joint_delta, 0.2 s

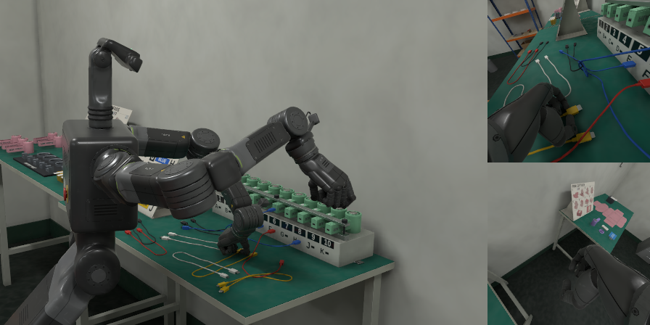R joints 130 76 -107 105 -104 86 -98, 472 -430 323, 14 25 -96, 65 -75 -10, 11, tips 17 29 107, 17 66 108, 6 43 74, -10 40 65, -21 39 60. L joints 86 2 -122 79 -95 101 31, 436 110 -4, 34 23 -91, 55 -83 0, 4, tips 18 -33 106, 18 -60 107, 7 -44 66, -10 -40 59, -21 -40 53. Torso joints 295. Base. Camera -180 -1666 776, 32 91 -25, 94 -33 1

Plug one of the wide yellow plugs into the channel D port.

Rt500500499i500500500m500500500r500500500l500500500 L503502501502501500499496t500495497i501507497m500500498r500499498l500500499 B500500500
